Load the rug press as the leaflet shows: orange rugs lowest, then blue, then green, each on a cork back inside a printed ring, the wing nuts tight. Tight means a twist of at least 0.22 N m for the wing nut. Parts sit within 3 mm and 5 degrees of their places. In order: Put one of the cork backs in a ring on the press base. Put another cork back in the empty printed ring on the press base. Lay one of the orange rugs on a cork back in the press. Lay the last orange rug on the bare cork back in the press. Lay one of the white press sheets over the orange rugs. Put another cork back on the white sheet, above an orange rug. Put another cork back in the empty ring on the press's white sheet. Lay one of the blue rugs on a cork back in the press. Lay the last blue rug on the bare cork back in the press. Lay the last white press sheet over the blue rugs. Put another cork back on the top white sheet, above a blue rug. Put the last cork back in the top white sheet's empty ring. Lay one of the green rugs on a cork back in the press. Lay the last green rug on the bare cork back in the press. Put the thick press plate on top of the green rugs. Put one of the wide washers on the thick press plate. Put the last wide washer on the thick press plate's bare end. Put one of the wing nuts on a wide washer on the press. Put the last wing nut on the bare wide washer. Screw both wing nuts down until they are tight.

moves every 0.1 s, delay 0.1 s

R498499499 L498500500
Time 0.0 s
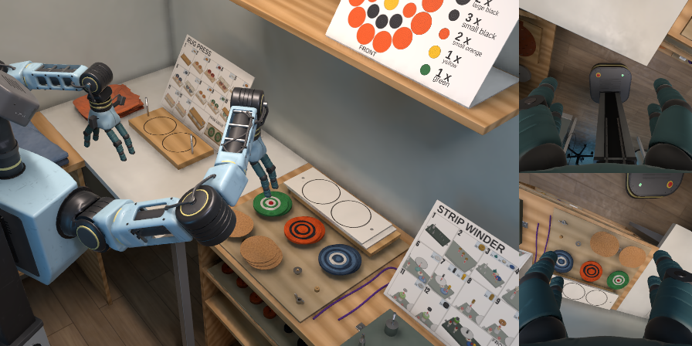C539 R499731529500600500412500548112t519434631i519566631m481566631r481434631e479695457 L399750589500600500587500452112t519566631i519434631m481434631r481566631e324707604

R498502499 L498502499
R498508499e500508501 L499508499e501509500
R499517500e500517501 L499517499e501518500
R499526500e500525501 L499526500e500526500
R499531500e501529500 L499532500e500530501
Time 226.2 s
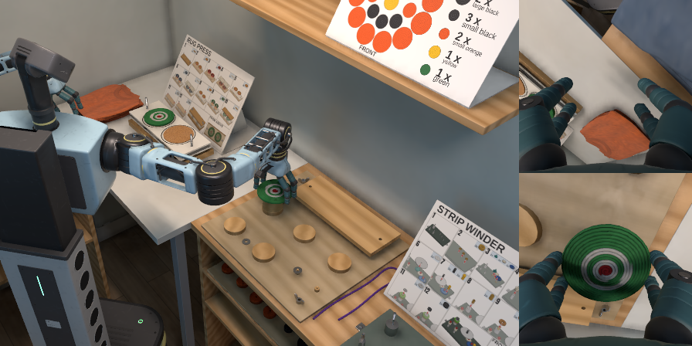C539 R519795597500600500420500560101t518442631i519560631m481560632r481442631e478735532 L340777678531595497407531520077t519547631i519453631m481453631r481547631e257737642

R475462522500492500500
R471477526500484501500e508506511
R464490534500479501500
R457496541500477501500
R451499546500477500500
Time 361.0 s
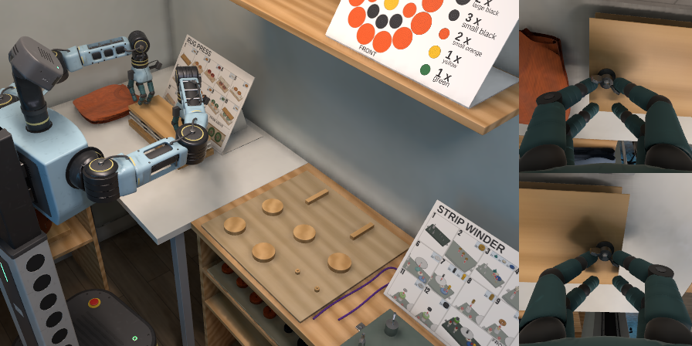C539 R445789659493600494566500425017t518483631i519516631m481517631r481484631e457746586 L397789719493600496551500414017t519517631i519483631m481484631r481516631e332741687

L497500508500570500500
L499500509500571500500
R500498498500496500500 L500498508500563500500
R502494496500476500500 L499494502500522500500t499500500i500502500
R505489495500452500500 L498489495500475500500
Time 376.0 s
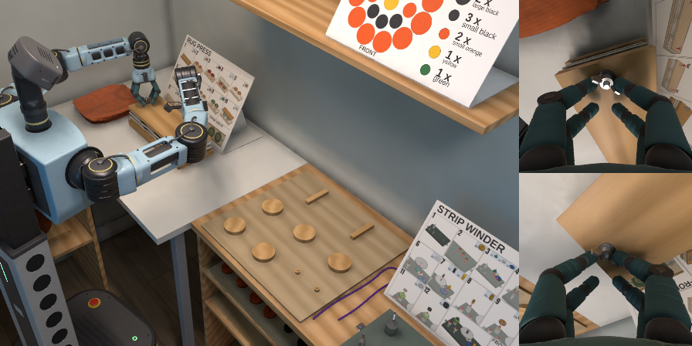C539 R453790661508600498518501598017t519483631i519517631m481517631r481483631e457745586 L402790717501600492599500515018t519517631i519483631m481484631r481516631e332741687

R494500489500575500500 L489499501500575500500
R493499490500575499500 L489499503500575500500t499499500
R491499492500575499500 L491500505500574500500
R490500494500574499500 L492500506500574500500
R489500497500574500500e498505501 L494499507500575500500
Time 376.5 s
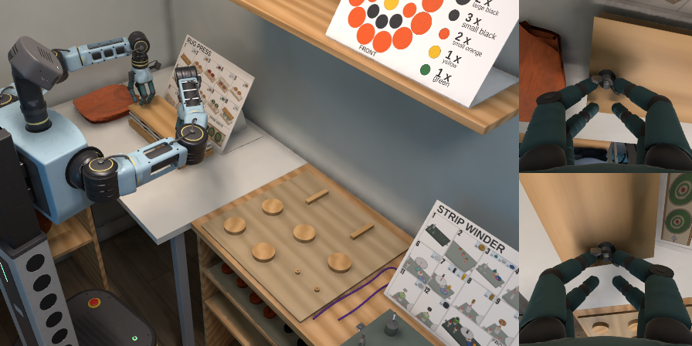C539 R449790657502600491597500526017t519483631i519517631m481517631r481483631e457747587 L397790719493600495557500418017t518517631i519483631m481484631r481516631e332741687

R489500499500575500500 L496499508500575500500
R489499501500575500500 L498499509500575500500
R491499502500567499500 L500498508500567500500
R496494500500525500500t500501499 L500494502500525500500
R502490496500477500500e499493502 L498489495500477500500
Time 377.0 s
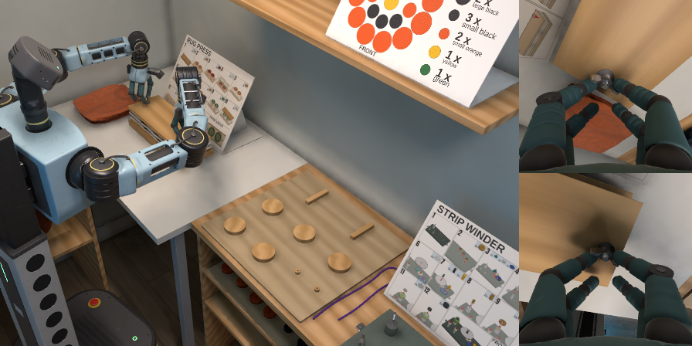C539 R445790658494600493577500436018t519483631i519517631m481517631r481483631e456749587 L397790723492600503464500407017t518517631i519483631m481484631r481516631e332740687

R507487495500442500500e501480500 L498486490500442500500
R510487495500429500500e501478500 L500487488500429500500
R511489498500426500500t500499501e500484501 L503489488500426501500t501500500
R511490500500426501500e499488502 L505491489500425501500
R510494503500425501500 L507494491500425501500
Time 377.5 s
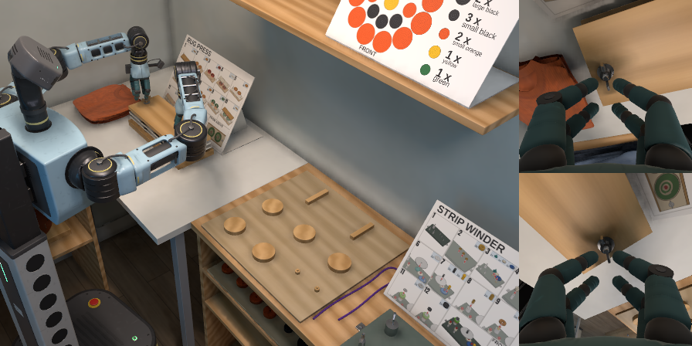C539 R449785657502600492596500527017t519483631i519516631m481517631r481483631e457742587 L397785718493600495558500418016t519516631i519484631m481484631r481516631e333739686

R509497505500425501500 L508497492500425500500
R507499507500425500500 L510499494500425500500
R505500508500425500500 L510500496500426500500
R503499509500425500500e499498500 L510499499500426500500
R501500509500425500500e500497500 L510499501501425500500e503498500
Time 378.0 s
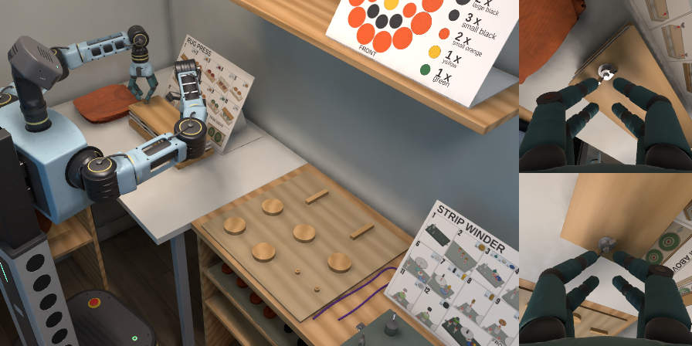C539 R452784661508600498517501599017t519483631i519516631m481517631r481483631e457741587 L402784717501600491599500516016t519516631i519484631m481484631r481516631e333739686

R498500509501426500500e500497500 L509499504501425500500e502497500
R496500509501426501500e500499500 L508500506500425500500e501496499
R493505508500425501500e499502501 L506505507500425500500
R492509506500425500500 L504509508500425500500
R490513504500425500500 L501513509500426500500
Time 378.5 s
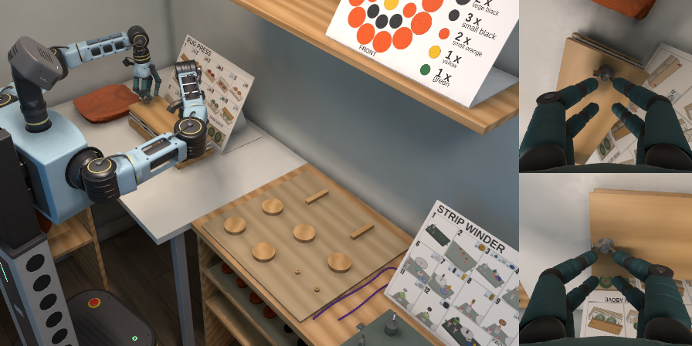C539 R451786665504600506418500558017t519483631i519516631m481517631r481483631e457741586 L405786720508600497528500596016t519516631i519484631m481484631r481516631e333739686

R490513502501434500500 L499514509500434500500
R496511499500475500500 L499511503500475500500
R503506498500523500500 L500506495500522500500
R508503495500558500500e500500500 L499502490501558500500
R509501494500571500500e500498501 L498500488500571499500
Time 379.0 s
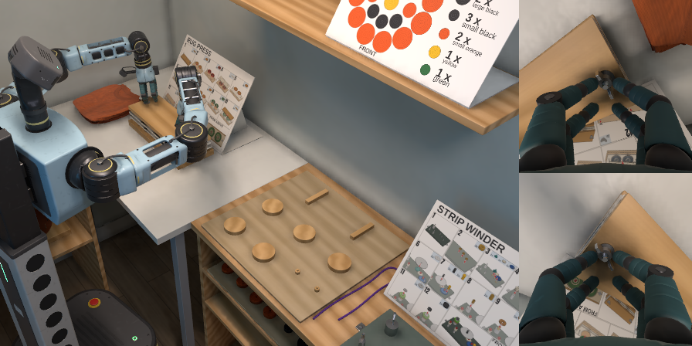C539 R450790666502600507405500530017t519483631i519516631m481517631r481483631e457744586 L405790721508600500497500600016t519516631i519484631m481484631r481516631e332740687

R508500491500574499500e499497501 L495499488500575499500
R506499490500575499500e499499501 L493499489500575500500i500500501
R503499488500575499500e499501501 L491500491500575500500
R502499488500575499500e499502501 L490500493500575500500t499500500
R499499488500575500500t500501499e498504502 L489499496500575500500
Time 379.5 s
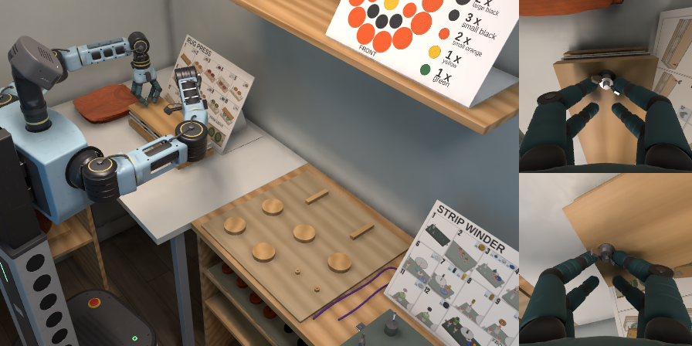C539 R453790662508600500496501600018t518483631i519517631m481517631r481483631e458743586 L403790717503600492593500537017t519517631i519483631m481484631r481516631e332741687

R497499488500575500500e499503501 L489499498500575500500
R495499489500575499500 L489499500500575500500
R493499490500575499500 L490499502500575500500
R491499492500575500500 L490499505500575500500i500501499
R489500494500575500500t501501500e498505502 L492499506500574500500
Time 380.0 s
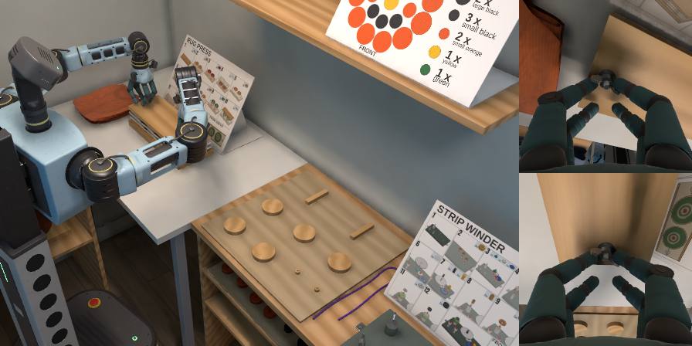C539 R450790658504600492588500547018t518483631i519517631m481517631r481483631e457745586 L398790718495600494573500432018t518517631i519483632m481484631r481516631e332741687

R489500496500575500500e498504503 L494499507500574500500
R489500499500575499500e498503502 L496499508500575500500
R489500501500574499500 L498499509500575500500
R490499503500570500500 L500499509500571500500
R493499502500550500500t500502500 L501499506501550500500
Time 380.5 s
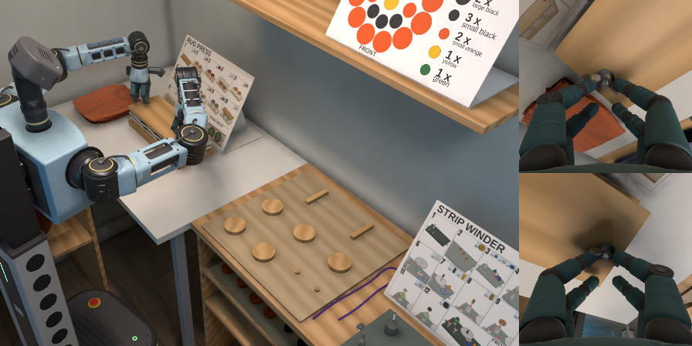C539 R446790658495600493581500442018t519483631i519517631m481517631r481483631e457747586 L397790722492600502472500404018t518517631i519483631m481484631r481516631e332740687

Ri500499499 L501499502501526500500
R498499499500509500500 L500499500
hold
Rt499501500
R500499498500496500500t499500500 L499498498500496500500
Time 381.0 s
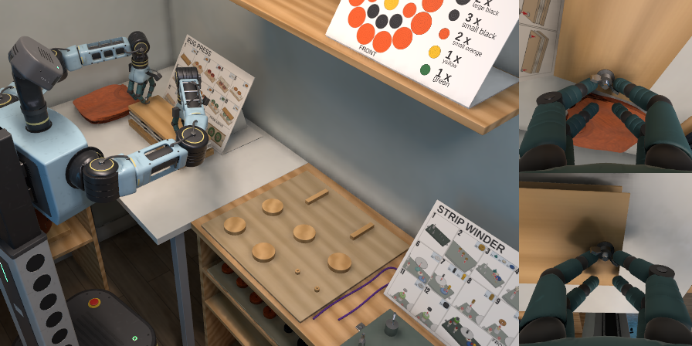C539 R445790659493600494566500425017t519484631i519517631m481517631r481483631e457748586 L397790723493600504451500413018t518517631i519483631m481484631r481516631e332740687

R503494496500475500500i500499500 L498494495500475500500
R506490494500451500500 L497489492500451500500
R508487494500433500500t500499500e499486503 L498487489500434500500
R510487496500427500500 L500488488500427500500
R511488498500426500500 L502489488500426500500
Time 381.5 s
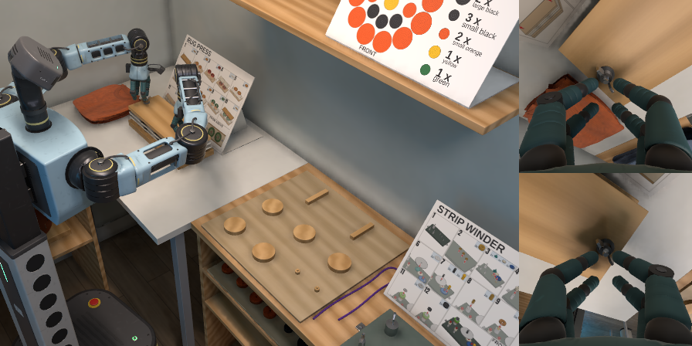C539 R447786657499600491599500483016t518484631i519516631m481517631r481483631e457744587 L397787720492600499516500401017t518517631i519484631m481484631r481516631e332739686

R511491500500426501500i500501500 L504491489500425500500
R510495503500425501500 L506494490500425500500
R509497505500425501500e499493501 L508497492500425500500
R507499507500425500500 L510499494500425500500
R505499508500425500500 L511499496500426500500
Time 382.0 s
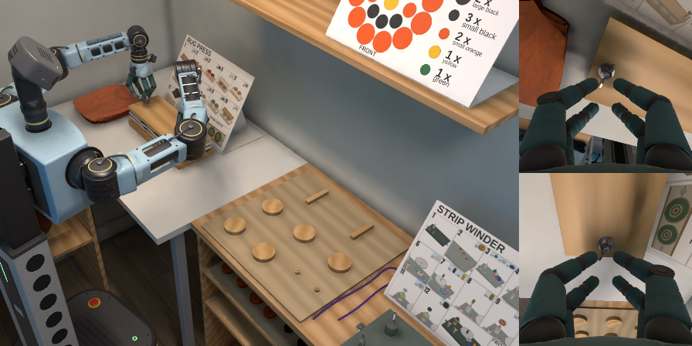C539 R452784659506600495558501581017t518483631i519517631m481517631r481483631e457741587 L400784717498600492596500472017t518517631i519484631m481484631r481516631e333739686

R503500509500425500500 L511500499500426500500
R501500509501425500500 L510499501500425500500
R498500509501426500500e500499501 L509500504500425500500
R495501509500426501500e500498500 L508501506500425500500e501497498
R493504508500425500500 L506504507500426500500
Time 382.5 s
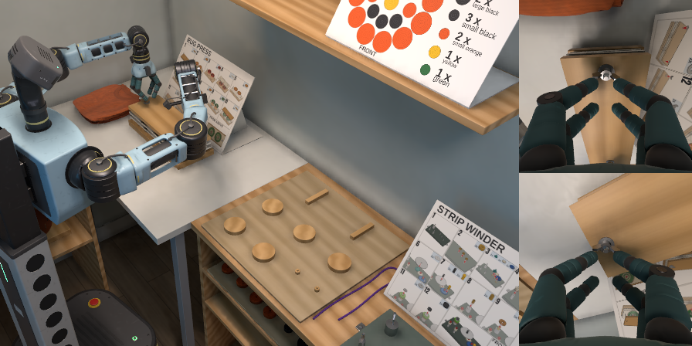C539 R452784663508600503462500593017t518483631i519517631m481517631r481483631e457741586 L404785718505600494575500566017t518517631i519484631m481484631r481516631e333739686

R492508506500425500500 L504507508500425500500
R490512504500425500500 L501512509500425500500
R491514502500434500500 L499514509501433500500
R496511500500475500500e500504500 L499511503501475500500
R503507498501523500500 L500507495500523500500
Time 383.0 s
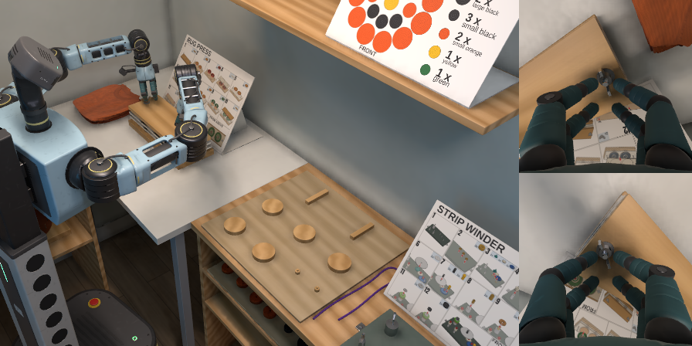C539 R449789666501600507401500511017t518483631i519517631m481517631r481483631e457744586 L405790722508600502477500597017t518517631i519484631m481484631r481516631e332740687

R508502495501558500500 L499502489500558499500
R509500493500571500500 L498500487500571499500
R508500491500574500500 L495499488500574500500
R506500490500575500500e499500501 L493499490500575500500
R504500489500575500500e499500500 L492500492500575500500
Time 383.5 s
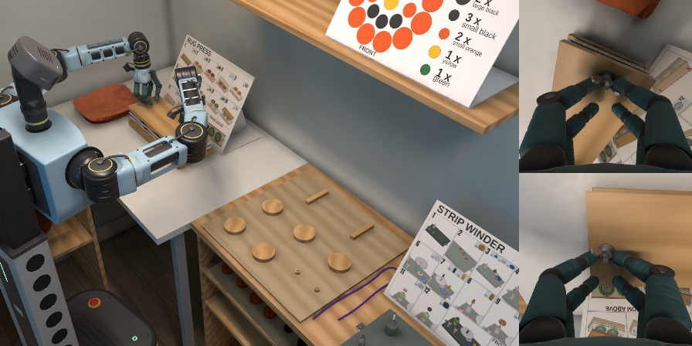C539 R452790664507600504453500588018t518483631i519517631m481517631r481483631e457744586 L404790718506600494568500574017t518517631i519483631m481484631r481516631e332741687

R502499488500575499500e498499503 L490500493500575500500
R499499488500575499500t501501500e498502502 L489500495500575500500t501500500
R497500488500575499500i500499501e498503503 L489500498500575500500
R494500489500575500500e498505502 L489499500500575500500
R492500490500575500500e498505502 L490499503500575500500i500500501
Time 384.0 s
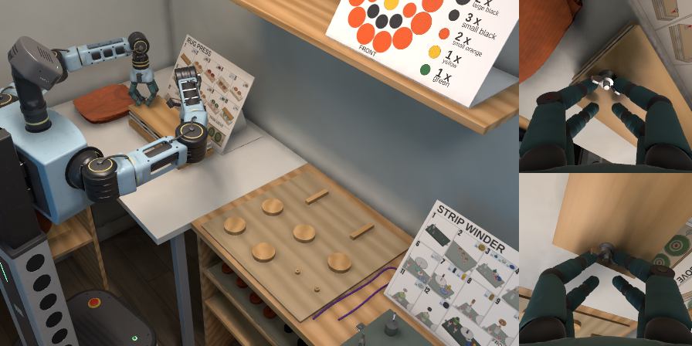C539 R452790659507600495559500581018t519483631i519517631m481517631r481483631e457745586 L400790717498600492596500471018t519517631i519483631m481484631r481516631e332741687

R491500492500575500500e498504503 L491499505500575500500
R490500494500575500500e499504501 L492500507500575500500t499499500
R489500497500574500500t500500499i500498499 L494500508500575500500i500501500
R489500499500574500500 L496500509500575501500
R489500501500575499500 L499499509500575501500
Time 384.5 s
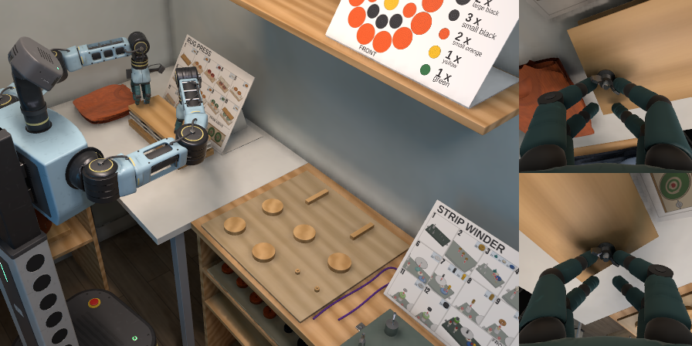C539 R447790657498600492598500482018t519483631i519517631m481517631r481483631e457747586 L397790720492600498515500401018t519516631i519483632m481484631r481516631e332740687

R491498502500567499500t500501500 L500498508500566500500
R496494500500525500500 L499494502500525500500i500502499
R502489497500477500500e499491501 L498489495500477500500
R507487495500442500500 L498486490501442500500
R510487495500429500500 L500487488501429500500i500500499
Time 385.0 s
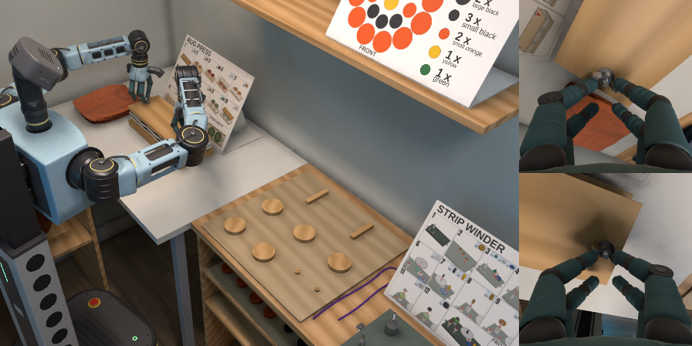C539 R446788658496600493588500453016t519484631i519516631m481517631r481483631e457748587 L397788722492600501484500401016t518516631i519484631m481484631r481516631e332740687

R511489498500426501500i500501500 L502490488500426500500i500499500
R511491501500426501500 L505491489500425500500i500499500
R510494503500425500500e499492500 L507494490500425500500
R509497505500425500500e499492501 L508497492500425500500
R507499506500425500500e500492499 L510499494500425500500
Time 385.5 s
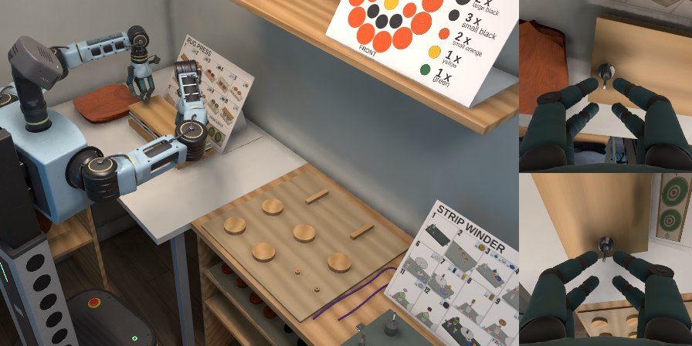C539 R451784658505600494575500566017t519484631i519517631m481517631r481483631e457743587 L399785717496600493587500451016t518516631i519484631m481484631r481516631e333738686

R505500508500425500500 L510499496500425500500
R503499509500425500500 L511499499500426500500
R501500510500425500500 L510499501500426500500
R498500509500426500500 L509500504500426500500
R495501509500426500500 L508501506500425500500e502497499
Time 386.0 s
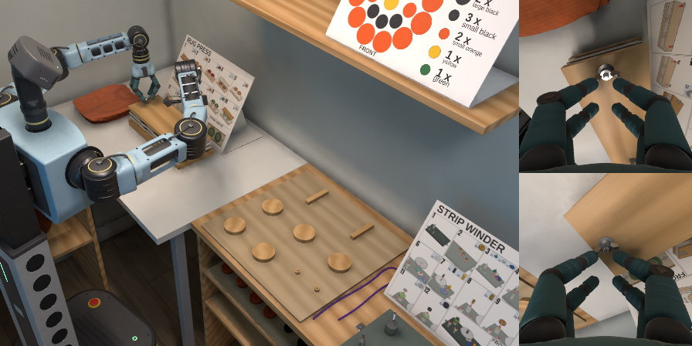C539 R453784662508600501483501599017t519484631i519517631m481517631r481483631e457741586 L403785717504600492588500548016t518516631i519484631m481484631r481516631e333739686

R493505507500425501500 L506504507500425500500
R491509506500425501500e499503501 L504508508500425500500
R490512504501425501500e501504500 L501512509500425500500
R491513502501434500500 L499514509501433500500
R497510500501475500500 L499511503501475500500
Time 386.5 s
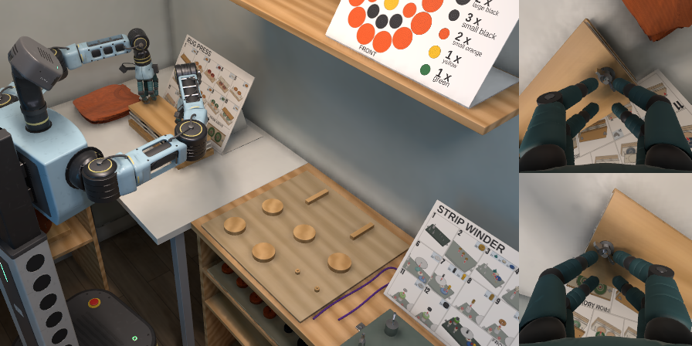C539 R449788666501600508402500519017t519484631i519517631m481517631r481483631e457743586 L405788722508600501485500599016t518516631i519484631m481484631r481516631e332739687

R503507498500523500500 L500507495500522500500
R508503495500558500500 L500502490500556500500
R509501493500571499500e499500501 L498500488500569500500
R508499491500574499500e499499501 L495499489500573500500
R506499490500575499500e499497500 L493499489500573500500
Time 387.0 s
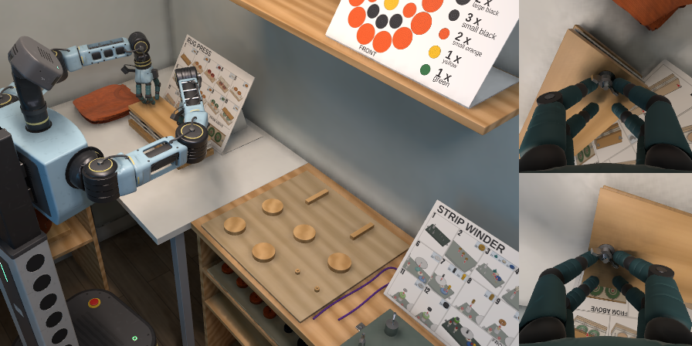C539 R451790665505600506426500568017t519484631i519517631m481517631r481483631e457745586 L405790719507600497538500593017t518516631i519483631m481484631r481516631e332740687

R503499488500575500500 L491499491500573500500
R501499488500575500500t500499500i500499500 L490499493500573500500
R499499488500575500500 L489500495499573500500
R497499488500575499500 L489500497499573500500
R494500489500575499500e498503503 L489499500500573500500
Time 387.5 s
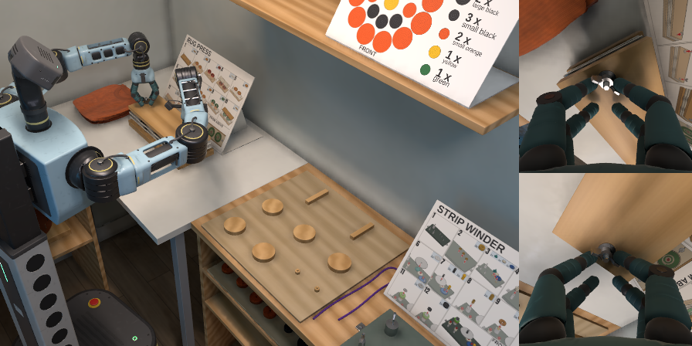C539 R452790660507600496540501592019t518483631i519517631m481517631r481483631e457745586 L401790717500600491600500498018t519517631i519483631m481484631r481516631e332741687

R492500490500575499500t500501500 L489499502500573500500t500500499i500501500
R491500492500575500500 L490499504500573500500
R490499494500575500500 L492499505500569500500
R489500496500575500500i500498499e498504503 L495499503500549500500
R489499499500575499500 L497499501t500499500
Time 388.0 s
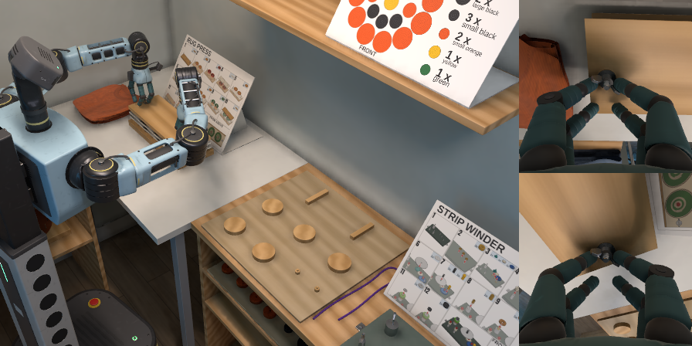C539 R448790657500600491600500504019t518483631i519517631m481517631r481483631e457747586 L397791719493600496551500414018t519517631i519483631m481484631r481516631e332740687

R489500501500575499500 L498499499500508500500
R490500502500571500500t501502500
R493499502500550500500
R496499500500526500500i500498500 Lt499499500
L499499498
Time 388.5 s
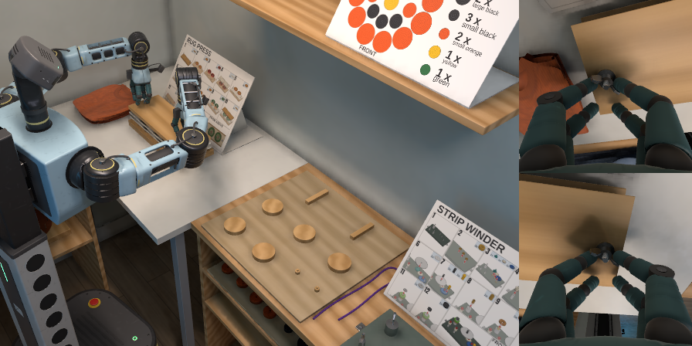C539 R445790659494600494568500427018t519483632i519517631m481517631r481483631e457749587 L397791719493600496544500410018t519517631i519483631m481484631r481516631e332740687

hold
Rt500502499 Lt499498500
R500499498500496500500
R503494496500475500500i500498499
R506489494500451500500
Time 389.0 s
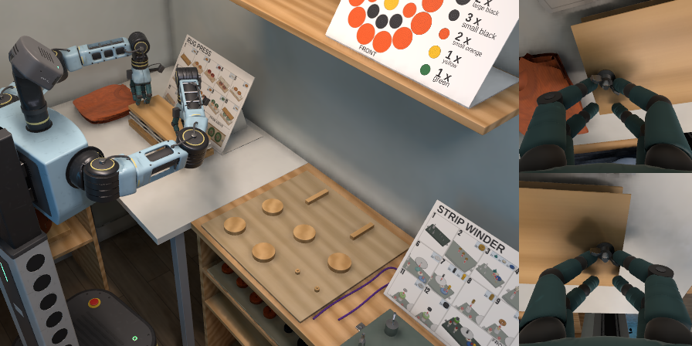C539 R445790658494600493571500430017t519483631i519517631m481517631r481483631e456749587 L397791719493600496544500410017t518516631i519483631m481484631r481516631e332740687

R508486494500433500500i500498499e500486500 Lt500499500
R510487495500427500500i500500501
R510489498500426500500t500499500i500501500
R510491500500425501500
R510494503500425501500i500501500
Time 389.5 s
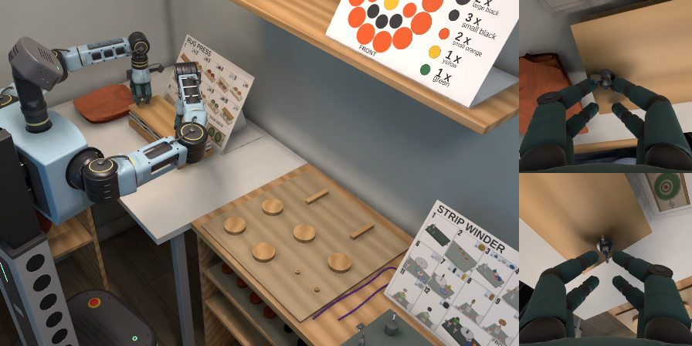C539 R449785657501600491599500516015t519484631i519516631m481517631r481483631e457745587 L397790719493600496544500410017t519516631i519483631m481484631r481516631e332741687

R509497505500425500500e499494501 Li500501500
R507499507500426500500e499493499
R505499508500425500500e500493499
R502499509500425500500
R500499509500425500500 Lt500500499
